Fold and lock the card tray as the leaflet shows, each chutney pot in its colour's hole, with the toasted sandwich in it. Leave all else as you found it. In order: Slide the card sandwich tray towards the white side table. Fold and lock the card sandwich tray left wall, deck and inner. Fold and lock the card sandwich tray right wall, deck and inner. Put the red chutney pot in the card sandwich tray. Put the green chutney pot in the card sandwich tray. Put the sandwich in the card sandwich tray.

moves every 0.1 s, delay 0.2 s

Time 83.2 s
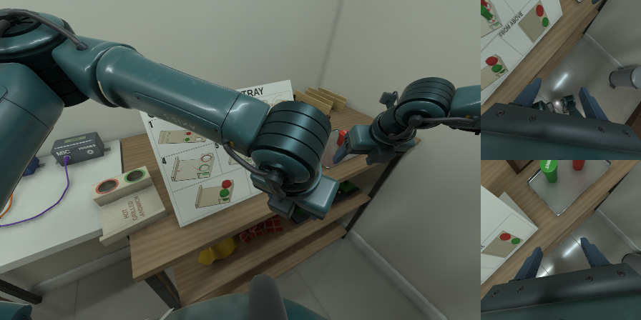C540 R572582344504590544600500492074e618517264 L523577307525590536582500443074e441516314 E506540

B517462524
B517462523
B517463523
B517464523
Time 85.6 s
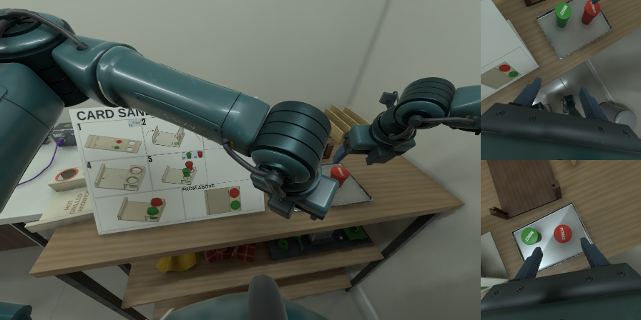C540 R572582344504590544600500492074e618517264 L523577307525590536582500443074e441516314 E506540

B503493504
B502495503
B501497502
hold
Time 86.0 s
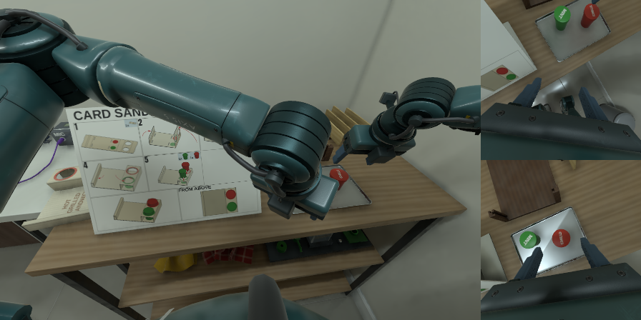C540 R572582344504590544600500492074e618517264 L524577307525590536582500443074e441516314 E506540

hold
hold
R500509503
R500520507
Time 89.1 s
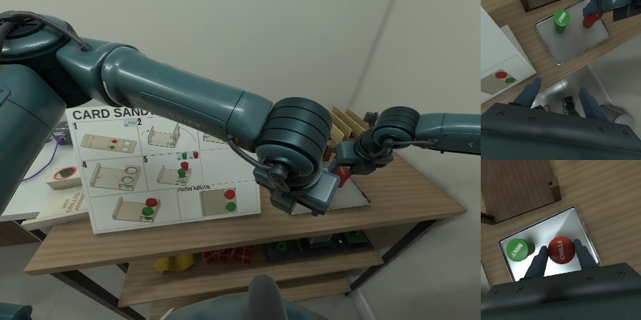C540 R573594349504590544600500492050e617525270 L525577311525590536582500443074e441516314 E506540

R521481477500498500500 L529504554501502499500
R523485475500497500500 L528505554501502499500
R521488476500497500500 L527509551
R519490478499497500500 L525513546501501500500
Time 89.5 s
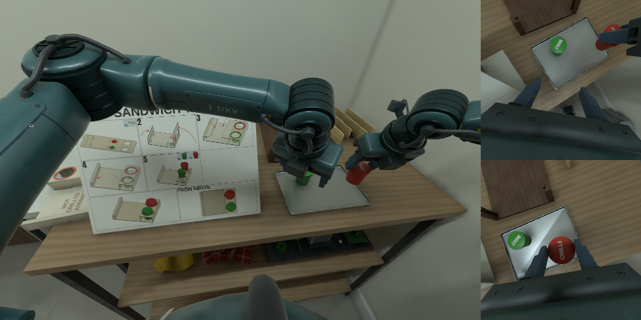C540 R580585341502590544600500495050e623523260 L536579331526590535580500440074e447522316 E506540

R515492483 L520514538501501500500
R512495488500499500500 L515512528
R506497494 L508508516
hold
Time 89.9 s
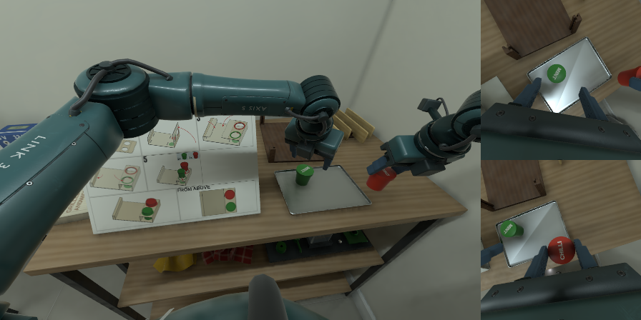C540 R587581333500590544600500499050e628527247 L545584349526590534579500439074e457529316 E506540

hold
hold
L500507503
L500515506
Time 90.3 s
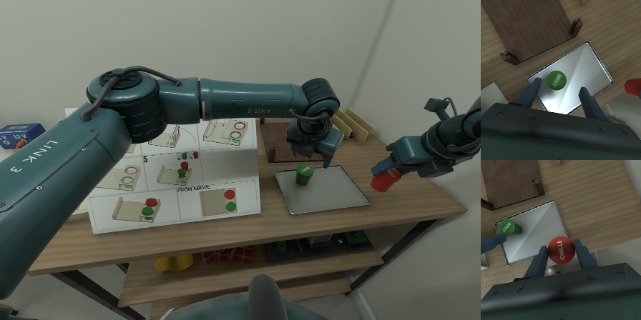C540 R588580332500590544600500499050e629528245 L547585351526590535579500439074e460531315 E506540

L500522508500500499500
L500524508
L501522507
L502519504
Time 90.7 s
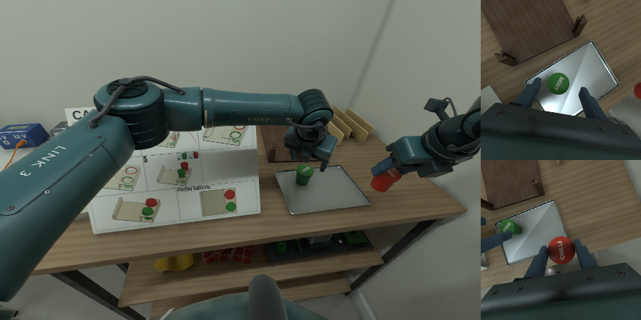C540 R588580332501590544600500499050e629528245 L547590353527590535579500439074e460534316 E506540

L502513503
L501508502
L500503501
hold
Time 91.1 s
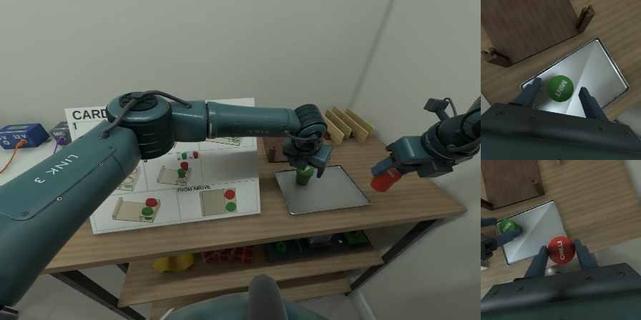C540 R588580332500590544600500499050e629528245 L547599356527590535579500439074e462539316 E506540

hold
L500500500500500500473
hold
hold
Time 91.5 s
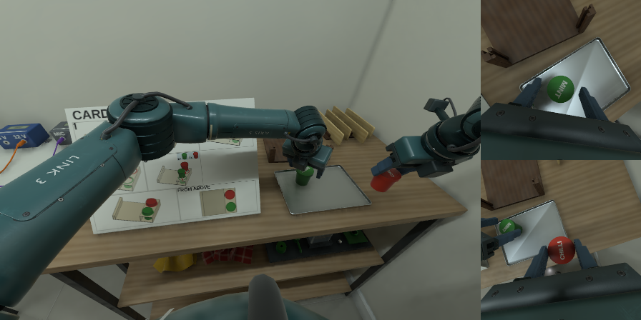C540 R588580332500590544600500499050e629528245 L547599356527590535579500439074e462539316 E506540

hold
hold
hold
hold
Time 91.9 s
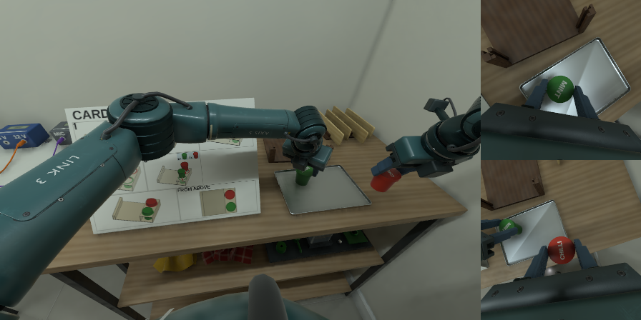C540 R588580332500590544600500499050e629528245 L547599356527590535579500439050e462539316 E506540

L500500500500500500496
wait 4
L500492500
L500483499
L497471493
R499500499 L494465482e488474500
R493499498500499500500 L490467465
R485499496500498500500e496491506 L484473450
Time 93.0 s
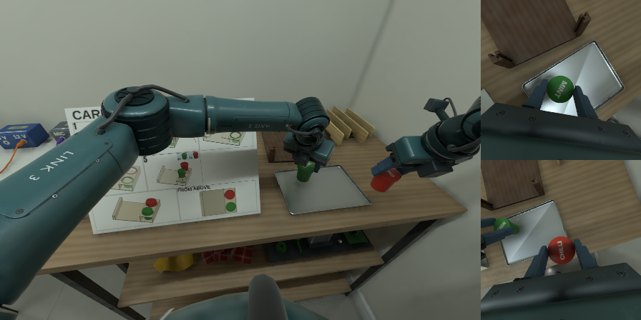C540 R588580332500590544600500499050e629528245 L547595355527590535579500439050e461536316 E506540

R475498495500497500500e495489509 L473480447499499500500
R467497494500497500500 L462485453499498501500
R460497493500496500500 L450492464499496501500
R456498491499495500500 L441496473499495501500
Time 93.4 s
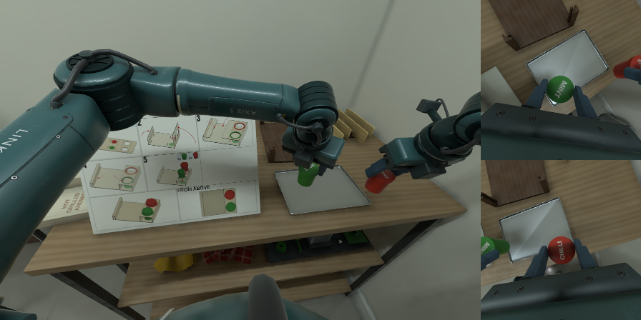C540 R583581331500590544600500501050e628525247 L542582339528589536579500439050e451525316 E506540

R454498490499495500500 L436498478499494500500
R455497491500495500500 L437499479499494500500e444494488
R459497492500495500500 L441499480500495501500
R464498493500496500500e484486521 L448499482500496501500
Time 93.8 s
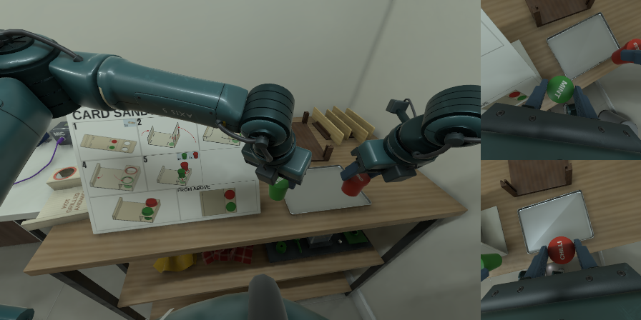C540 R564579327497590543600500507050e623520256 L517579324525590537583500445050e430520315 E506540

R471498494500497501500e484488517 L459500486500496501500
R479498496 L470500491499497500500
R490499498 L484500495
R497500499500499500500
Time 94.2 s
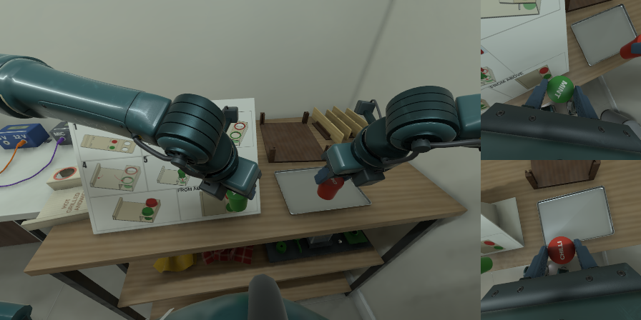C540 R550578325495590543599499513050e617515266 L498578318523589538586500450050e411519309 E506540

hold
hold
hold
B499502499
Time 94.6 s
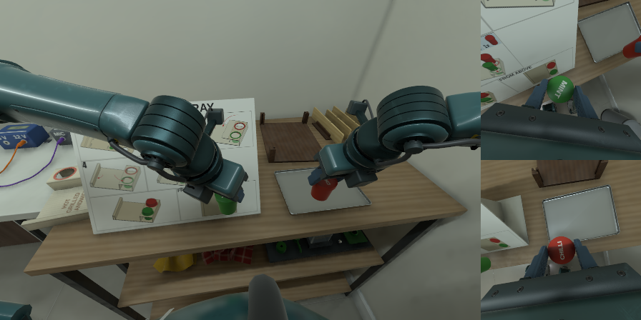C540 R546578324494590543599500515050e615514267 L492578316522590538587499451050e406520307 E506540

B498504498
B496508496
B494511495
B493514493
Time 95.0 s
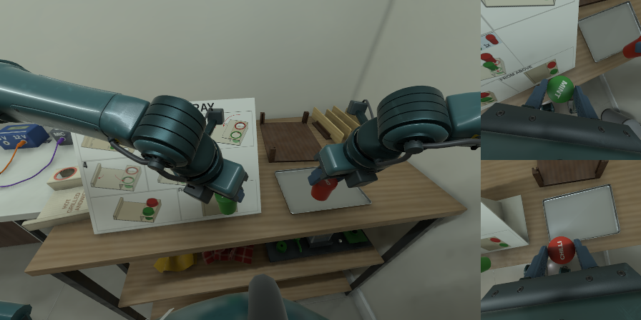C540 R546578324494590543599500515050e615514267 L492578316522590538587499451050e406520307 E506540

B492517491
B490520489
B488523488
B487525487
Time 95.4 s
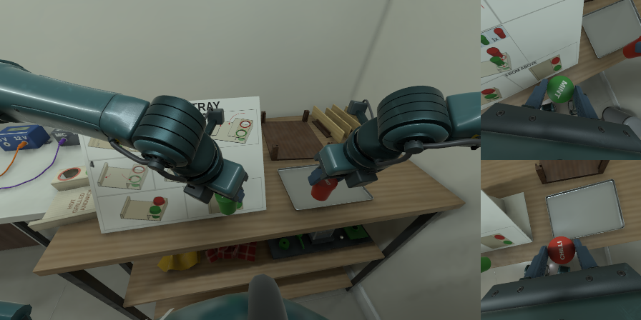C540 R546578324494590543599500514050e616514268 L492578316522590538587499451050e407520307 E506540

B486528486
B485530485
B484533484
B483535483
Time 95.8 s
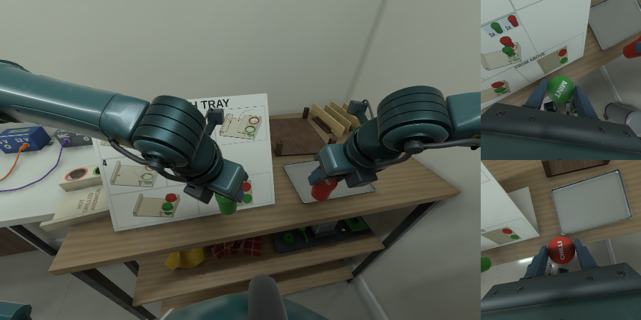C540 R546578324494590543599500514050e616514268 L492578316522590538587499451050e408520307 E506540

B482536481
B481537480
B481539480
B480540480
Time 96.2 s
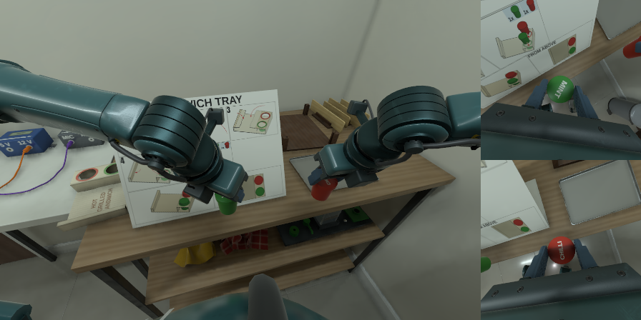C540 R546578324494590543599500514050e617514269 L492578316522590538587499451050e408520307 E506540

B480541480
B480541479
B480542479
B479542479
